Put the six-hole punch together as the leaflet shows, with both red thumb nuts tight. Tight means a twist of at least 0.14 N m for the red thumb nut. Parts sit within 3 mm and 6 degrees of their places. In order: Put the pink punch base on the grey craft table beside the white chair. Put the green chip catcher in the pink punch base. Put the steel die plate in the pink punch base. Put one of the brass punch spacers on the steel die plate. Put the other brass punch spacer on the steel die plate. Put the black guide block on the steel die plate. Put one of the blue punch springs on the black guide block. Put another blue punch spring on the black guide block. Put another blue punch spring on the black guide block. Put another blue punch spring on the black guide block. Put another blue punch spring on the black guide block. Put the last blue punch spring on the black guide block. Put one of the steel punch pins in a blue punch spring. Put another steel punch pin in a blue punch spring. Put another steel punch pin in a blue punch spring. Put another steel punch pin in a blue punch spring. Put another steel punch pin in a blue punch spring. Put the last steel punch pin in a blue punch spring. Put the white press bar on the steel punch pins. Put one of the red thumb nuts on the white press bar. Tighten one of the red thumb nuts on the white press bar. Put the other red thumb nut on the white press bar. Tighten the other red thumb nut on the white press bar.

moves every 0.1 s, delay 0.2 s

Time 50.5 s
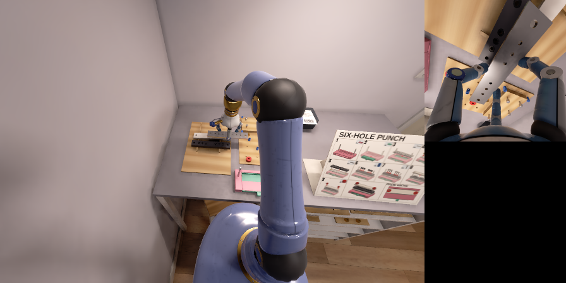C552 R525652377499600501508499600066t500478647i542528646m458528646e534545306 E505552

R524490462
R524490462
R524490462
R524490463
R524490463
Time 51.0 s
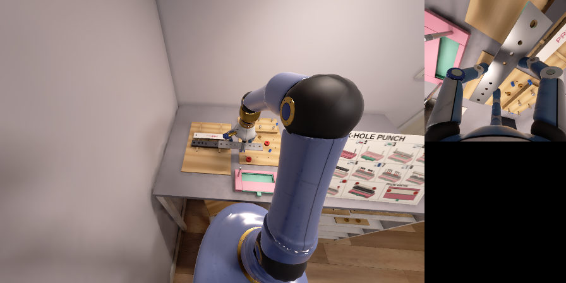C552 R537647356499600502508498600066t500478647i542528646m458528646e539535288 E505552

R524489463
R523490464500500500500
R521492468
R518495473
R511501484
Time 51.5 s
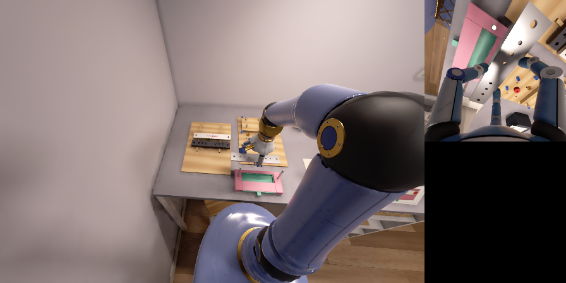C552 R550643336499600503508497600066t500478647i542528646m458528646e542530269 E505552

R505506493
R502505499
hold
hold
hold
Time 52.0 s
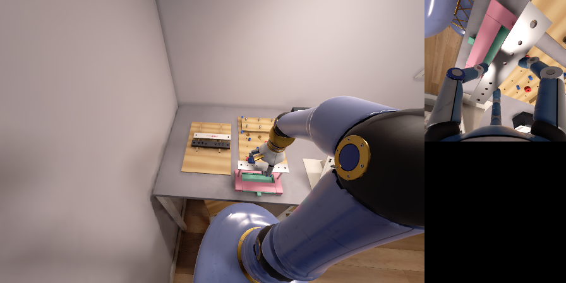C552 R554644330499600502508498600066t500478647i542528646m458528646e542530267 E505552

hold
R500501499
R499503498499500500500
R499503498
R500503498
R501504498
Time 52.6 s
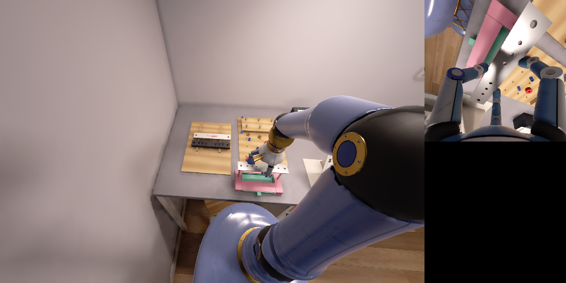C552 R553645329499600501508499600066t500478647i542528646m458528646e542530268 E505552

R500504500
R500504501
R500504500
R500504499
R500504499
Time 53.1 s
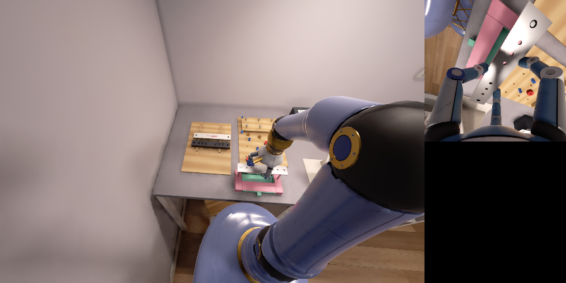C552 R554648329499600501508499600066t500478647i542528646m458529646e542530270 E505552

R500504500
R500503500
R500501500
R500500499
hold
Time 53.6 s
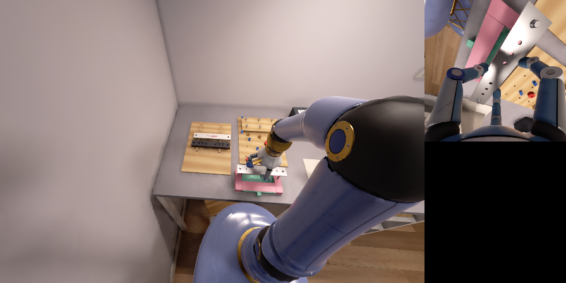C552 R554650329499600501508499600066t500478647i542528646m458529646e543531272 E505552

hold
R500506500
R500514500
R500519500
R501518499
R501517499
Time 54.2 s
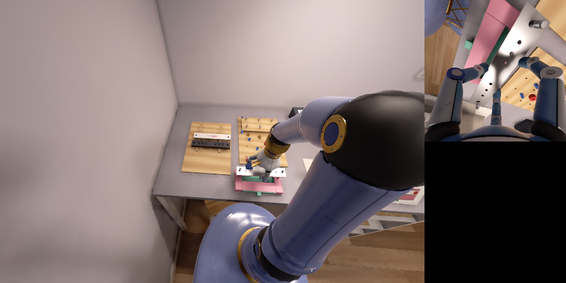C552 R553656329499600501508499600066t500478646i542528646m458529646e543532277 E505552

R500516499
R500512499
R500508499
hold
hold
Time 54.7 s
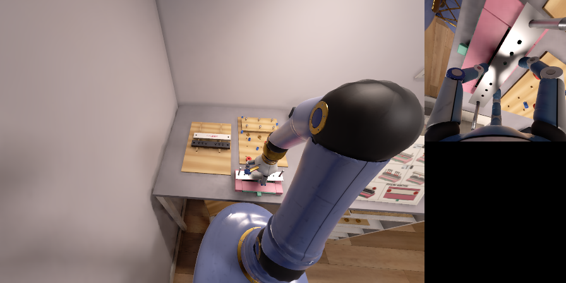C552 R554664329499600501508499600066t500479646i542529646m458529646e544534284 E505552

hold
R501500500t500501500i498490499m504494499
Rt500501500i499497500m501497500
R500499499t500501500i500501500m499500500
Rt500501499i501501500m498501500
Rt500500499i502501500m497501500
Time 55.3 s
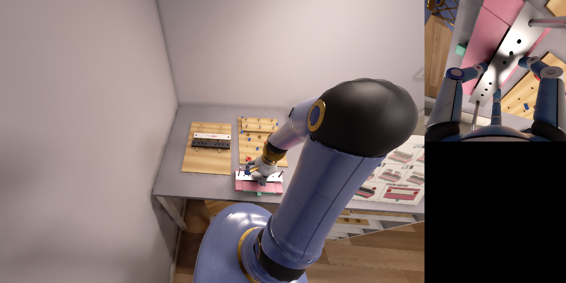C552 R554665329499600501508499600067t500476647i543528646m459529646e544534285 E505552

Rt500497499i503501500m497501500
Rt500491500i506502500m494502500
Rt500480500i511504500m490503500
Rt500475500i511503500m489502500
Ri506501500m494501500
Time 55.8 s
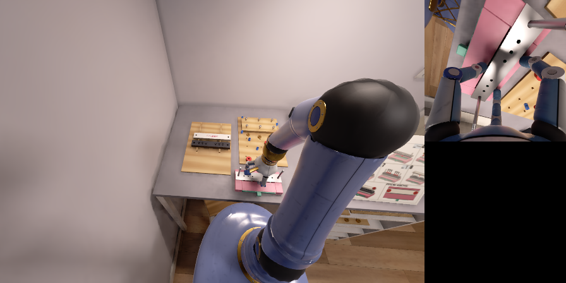C552 R554664329499600501508499600078t500471646i547531646m453531646e544534285 E505552

Ri501499500m499499500
Rt500497500i498498500m502498500
Ri497498500m503497500
Ri496497500m503497500
Ri496497500m504497500
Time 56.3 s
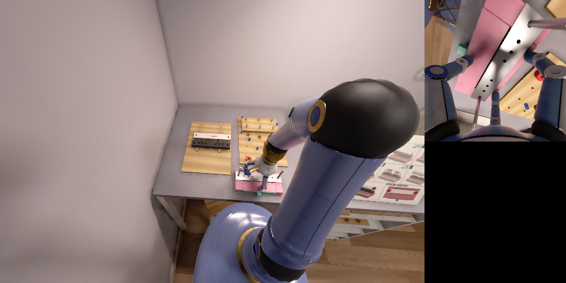C552 R554664329499600501508499600099t500448646i552530646m448530646e544534285 E505552

Ri496497500
Ri496498500
Ri496498500m502499501
Ri496498500m502499501
hold
Rm502498500
hold
Rm502498500
hold
R500499500
R500491501i498498500
R500483505
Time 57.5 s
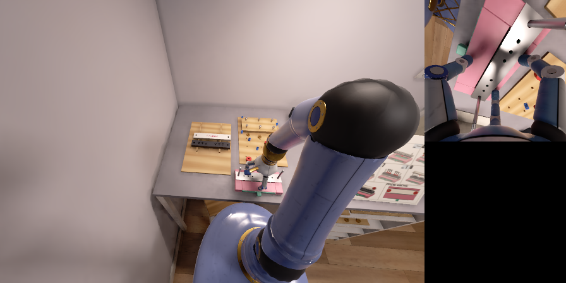C552 R554664329499600501508499600091t500448646i546527646m452528647e544534285 E505552

R499482515501499500500i500499500
R499486526502498500500m501500500
R498492542504498500500i501501500m502499500
R498498553506497500500
R498500559506497499500
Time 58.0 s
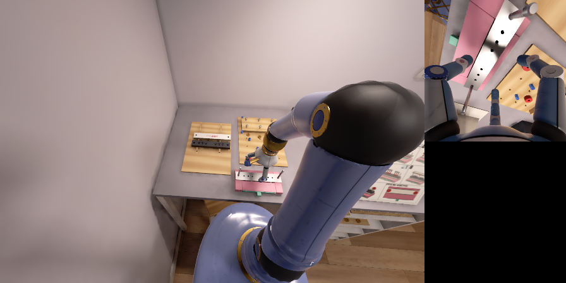C552 R553657340499600504506496600089t500448646i545525646m453527647e543534285 E505552

R498500560506497499500
R497500559507496500500
R497500560507496500500
R498501560507497500500
R498501559507497500500
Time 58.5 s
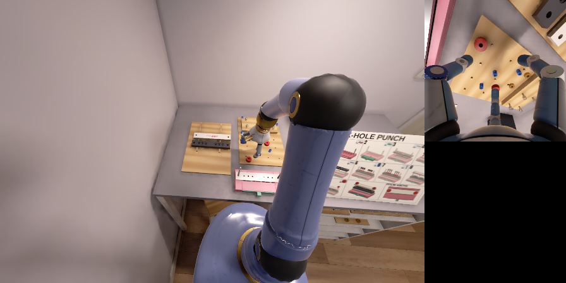C552 R552657372499599514499486599088t500448646i545526646m454526647e544542302 E505552

R498500557507497500500
R498500552507497500500
R499500543506497500500
R499500536505498500500
R499500526504499500500
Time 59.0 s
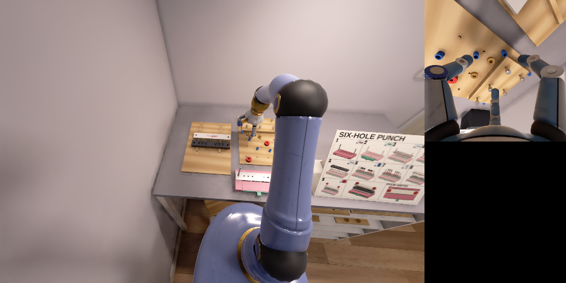C552 R552657403498597524494476597088t500448646i545526646m454526647e545554317 E505552

R499500517504499500500
R500500509
hold
hold
hold
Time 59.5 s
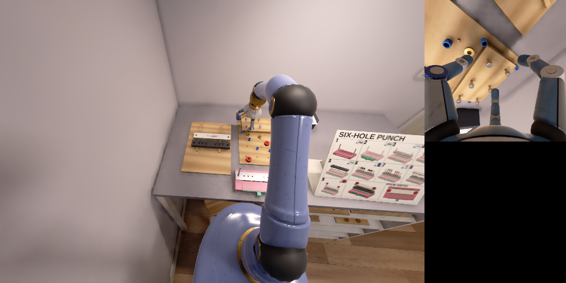C552 R551657409498596527493473596088t500448646i545526646m454526647e545558321 E505552

R502507500
R504514501
R503515501
R501511501
R500509500
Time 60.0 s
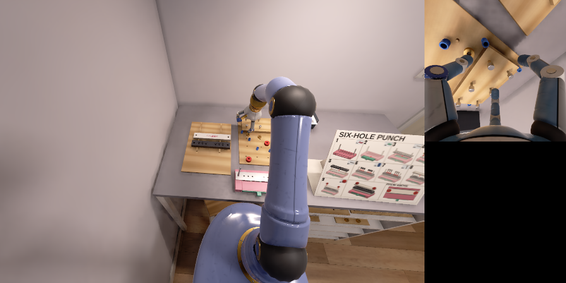C552 R552661410498596527493473596088t500448646i545526646m454526647e546560323 E505552

R499507500
R495504498
R491503497
R489503497
R488502496t500498501
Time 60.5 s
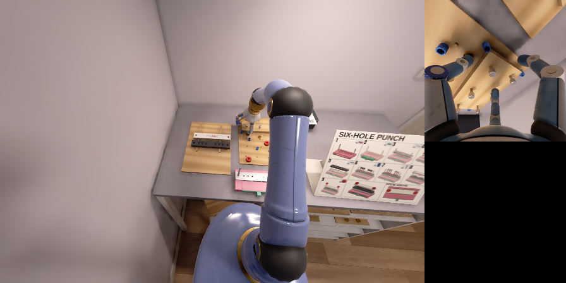C552 R551664409498596527492473596087t500450646i545526646m454526647e545561324 E505552

R488502496t500497501
R488502496t500496501
R488503496t500495500
R489503496
Rt500494500
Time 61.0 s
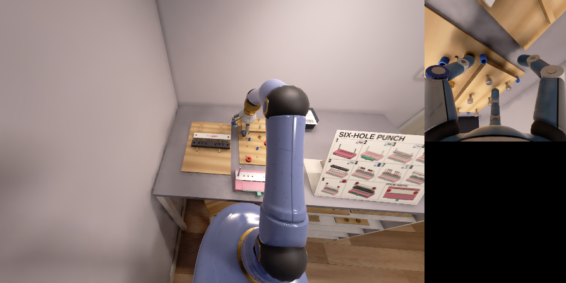C552 R545664408498596527492473596087t500450647i545526646m454526647e542560323 E505552

hold
hold
Rt500495501
Rt500495501
R499502500t500494501
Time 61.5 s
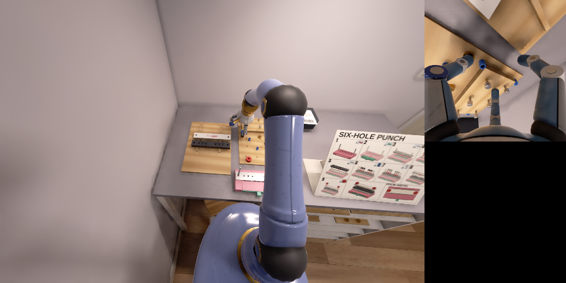C552 R543664407498596527492473596088t500449647i545526646m454526647e541559322 E505552

R499499500
R499494500
R500489499
R500485500t500502500
R500486500t500504499
R500488500
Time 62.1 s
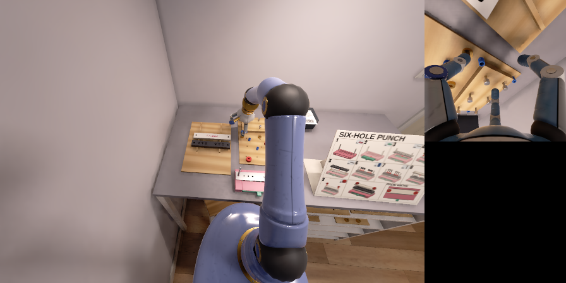C552 R543660407498596527493472596091t500444647i545526646m454526647e541557321 E505552

R500493500t500502500
Rt500501500
R500500500
hold
hold
Rt500495501i504502501m497502501
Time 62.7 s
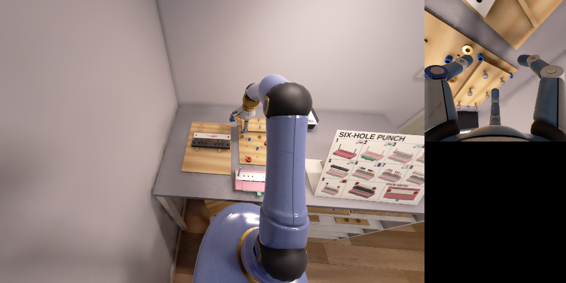C552 R543657407498596528493472596088t500448647i545526646m454526647e541556319 E505552

Rt500486502i512507502m488507502
Rt500480502i520512501m480512501
Rt500478499i521512499m479512499
Rt500486499
Rt500491498
Rt500495498
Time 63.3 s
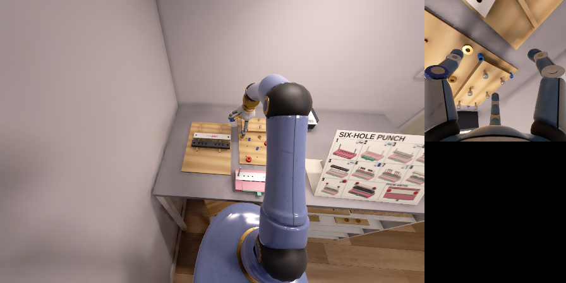C552 R543657407498596528493472596139t500424648i567539648m432539648e541556319 E505552

Rt500498499
R500501499499501500500t500506500i498499500m502499500
R501505493494507500500t500514501i493496500m507496500
R502509485489515501500i490494500m510494500
R503512480486520502500t500509499i490495499m509495499
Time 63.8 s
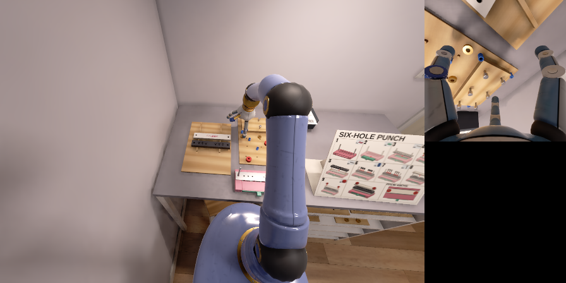C552 R543657406498597526494474596142t500422647i569540647m431540647e540557320 E505552

R504513480485521502500t500505499i491495499m509495499
R503511483487518501500t500504500i490494500m509495500
R502507488491512500500t500504500i489494500m510494500
R501504493495506500500t500506500i489494500m510494500
Rt500508500i490494500m510494500
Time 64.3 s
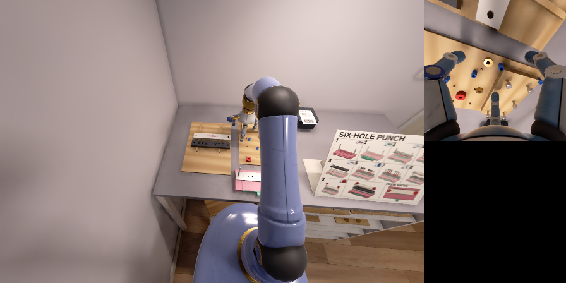C552 R545663396501600503528497596109t500435647i553531647m446531647e537561324 E505552

Rt500508500i489494499m510494500
Rt500508500i490494495m510494497
Rt500508500i490494491m510494493
Rt500508500i489493488m510494489
Rt500510497i490494491m510494489
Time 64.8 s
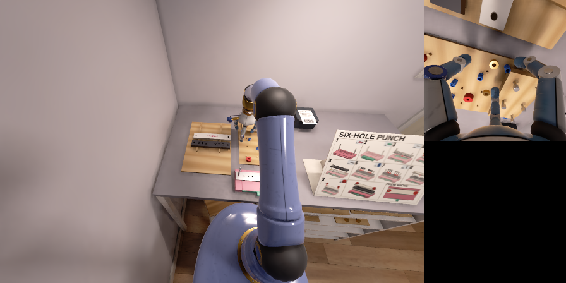C552 R545664395501600500531500595075t500447647i536521643m462522645e537562324 E505552

Rt500512492i491495495m510495493
Rt500512489i492495498m509495497
Rt500512490i495497500m506497499
Rt500510494i496498500m505497500
Rt500507497m503498500
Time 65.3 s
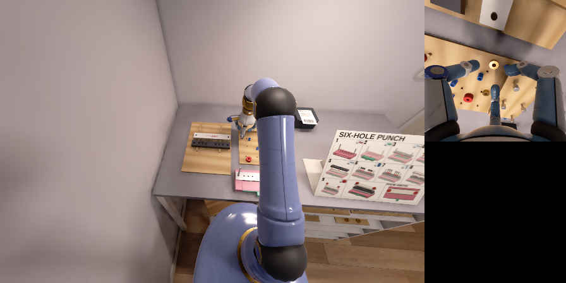C552 R545664395501600500531500595038t500467636i520512633m478513633e537562324 E505552

Rt500505499
Rt500505500
Rt500505500
R500500500t500504499i498499499m502499499
R499506499t500501500i500499500m501500500
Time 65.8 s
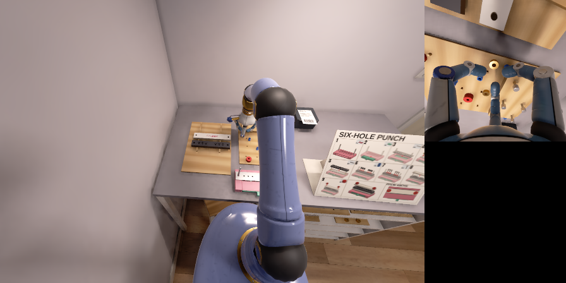C552 R545664395501600500530500595028t500476633i518511633m481511633e537562324 E505552

R498513497500500501500
R498516497i501500500
R500515499
R501513500t500501500
R500510500
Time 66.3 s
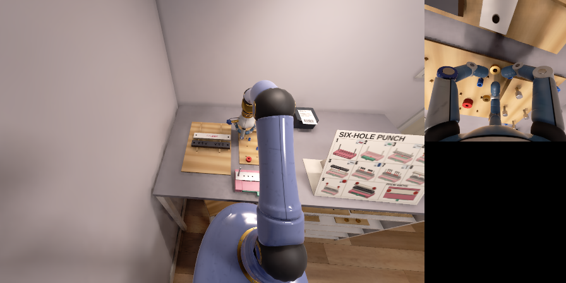C552 R544669394500600500530500595026t500478633i518510632m482511633e537564326 E505552

hold
R500501499
hold
hold
Rt500502500i498500500m502498500
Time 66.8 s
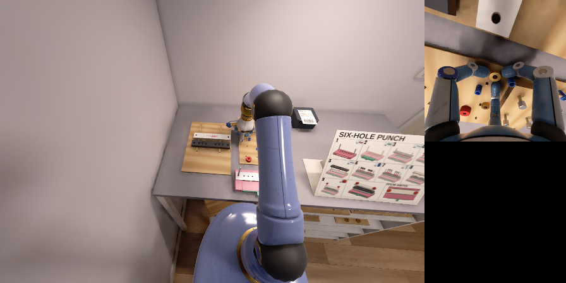C552 R544673394500600500530500595025t500479633i519510632m482511633e537565327 E505552

Rt500505500i496498500m504497500
Rm504497500
Rt500504500i496498500m505497500
Rt500504500i496498500m505497500
Rt500500499i499499499m502499499
Rt500502498i496498497m504498496
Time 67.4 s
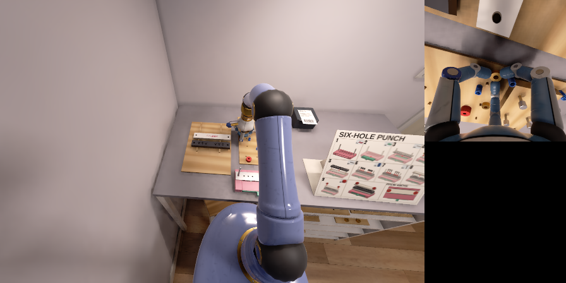C552 R544673394500600500530500595015t500485633i515508633m487508634e537565327 E505552

Rt500504496i494496495m506497494
Rt500504497i494497496
Rm505497497
hold
hold
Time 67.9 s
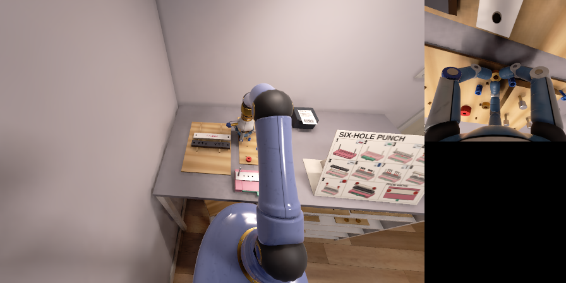C552 R544673394500600500530500595014t500485632i514508632m487507632e537565327 E505552

R500499500
R500492497
R499485492
R496480478500498500500
R492479463500496500500
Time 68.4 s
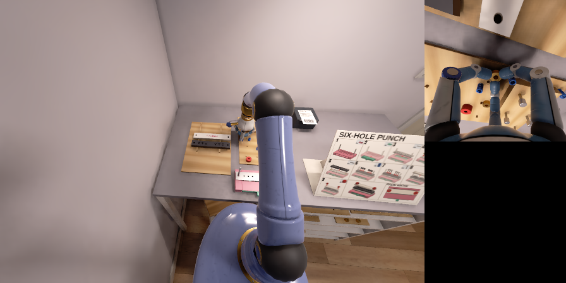C552 R544670393500600500530500595014t500485632i514508632m487507632e537563325 E505552

R490477453500495500500
R490476448499495500500
R490475446499494500500
R489475446499494500500
R489475446498495500500
